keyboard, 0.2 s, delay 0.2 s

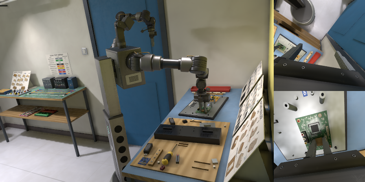R 397 698 1551, 1 100 3, 83 0 -57, 21. L 118 227 2102, 0 100 0, 9 0 100, 110. Base. Camera 738, -4 30 95, 99 15 0

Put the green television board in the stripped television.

R> z15
